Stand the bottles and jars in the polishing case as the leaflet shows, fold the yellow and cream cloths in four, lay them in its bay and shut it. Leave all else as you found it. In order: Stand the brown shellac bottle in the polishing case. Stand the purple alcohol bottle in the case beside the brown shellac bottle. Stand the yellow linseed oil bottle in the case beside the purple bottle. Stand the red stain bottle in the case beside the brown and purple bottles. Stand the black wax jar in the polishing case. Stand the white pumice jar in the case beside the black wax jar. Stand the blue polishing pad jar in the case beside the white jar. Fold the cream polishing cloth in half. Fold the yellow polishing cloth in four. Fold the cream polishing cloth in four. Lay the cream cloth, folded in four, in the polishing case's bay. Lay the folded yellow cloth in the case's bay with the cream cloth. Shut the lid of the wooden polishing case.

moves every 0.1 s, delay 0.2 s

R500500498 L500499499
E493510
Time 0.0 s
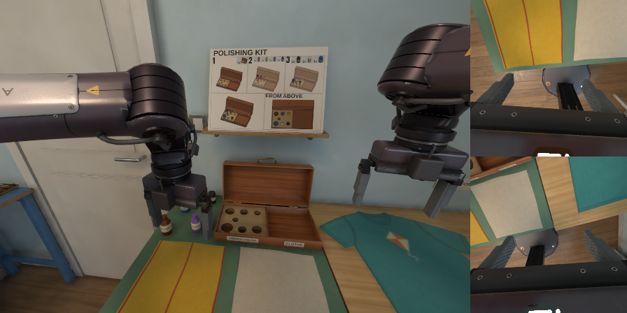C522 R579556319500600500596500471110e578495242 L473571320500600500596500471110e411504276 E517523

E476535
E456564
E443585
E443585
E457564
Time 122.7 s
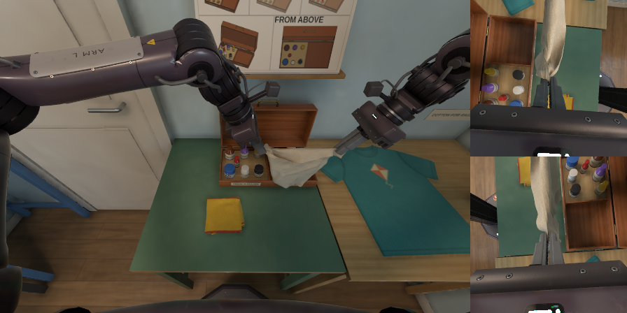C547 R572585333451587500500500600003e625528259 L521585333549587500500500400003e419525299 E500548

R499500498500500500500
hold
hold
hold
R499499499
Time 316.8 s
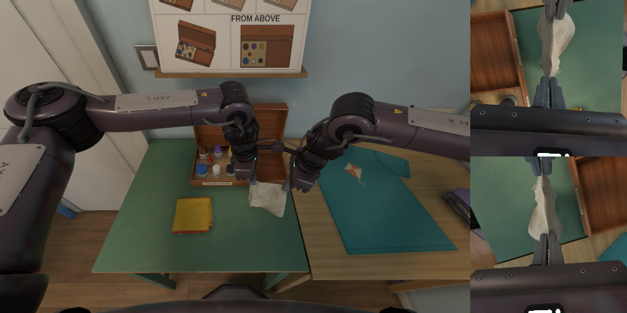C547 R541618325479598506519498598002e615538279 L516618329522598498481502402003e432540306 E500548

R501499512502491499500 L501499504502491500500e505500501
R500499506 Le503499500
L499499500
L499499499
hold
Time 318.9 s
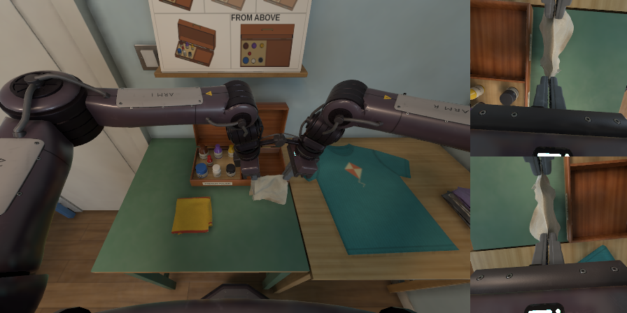C547 R543617333479598505500495600002e612536282 L518617333521598505500506400003e434536306 E500548

R500507522505499500500 L499507522504500501500
R500509528506500500500 L499510528505500501500
R500511530506500500500 L500511530506500501500
R499512530506500500500 L499512530507500501500
R499513529506500500500 L499513529507500500500
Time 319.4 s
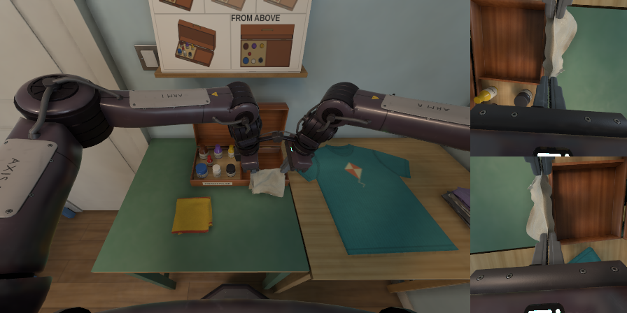C547 R543621344479597512499488599002e610537285 L517621344519597512501512401003e437537306 E500548

R499514528506500500500 L498514528506499501500
R499516527505500500500e487506512 L499515527505499501500
R499517527505500500500 L499516527506500501500
R499517526506500500500 L499518526506500500500
R499517525506500500500 L499518526505500500500
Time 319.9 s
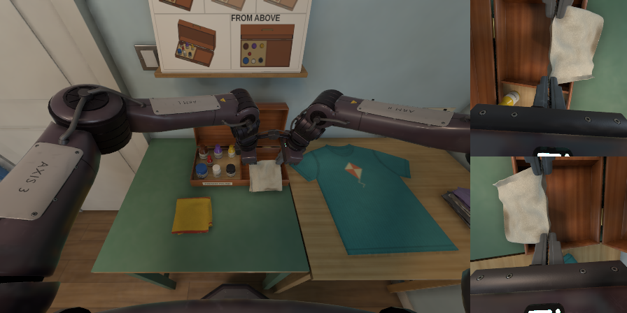C547 R543630361479595521499478598002e604541291 L518630360517596522501522402003e444542307 E500548

R499518525506500500500 L498518525505500500500
R499519524505501500500 L499518524506500500500
R499521522504501500500 L499521523505500500500
R499521520504500500500 L498522520504500500500
R499518515 L499518515
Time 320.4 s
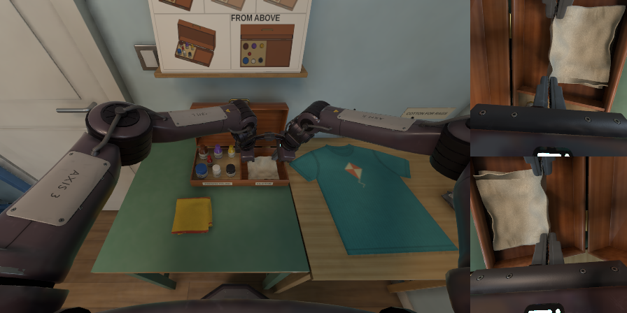C547 R543641375479593530500469595002e598547296 L517641375517594531500531405003e451549307 E500548

R499513509 L499512509
R499506504501500499500 L499505503
hold
L498499498
hold
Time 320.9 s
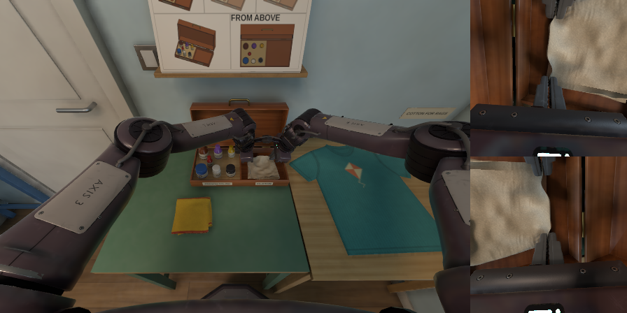C547 R543649382479592533499466594002e592553299 L517648381517593533500534406003e458556306 E500548

hold
hold
hold
L499499497
hold
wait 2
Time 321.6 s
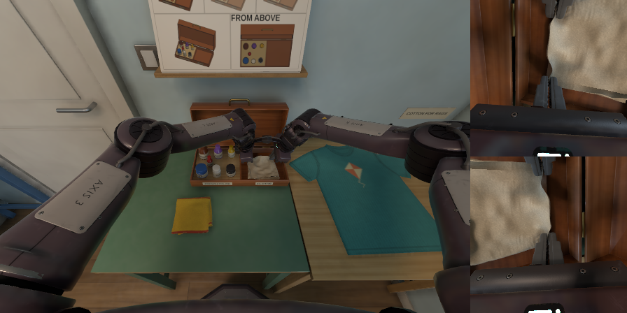C547 R543649382479592533499466594002e592553299 L517649381517593533500534406003e458557306 E500548

R500499499500500500520 L498499499501500500519
hold
hold
hold
L499499498
hold
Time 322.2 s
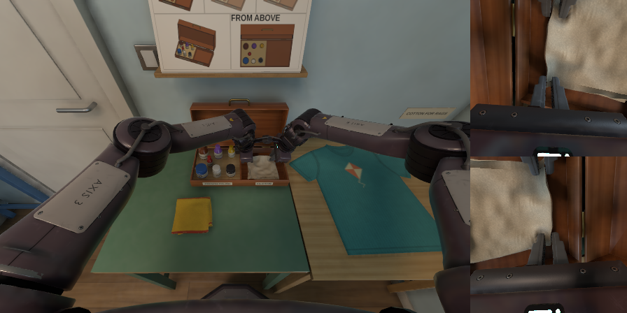C547 R543649382479592533499466594018e592553299 L517649381517593534500534406016e458557306 E500548

R499499500 L499499500
R499499503 L499498503
R499499506 L499498505
R499498508 L499499507
R499493504 L498493504
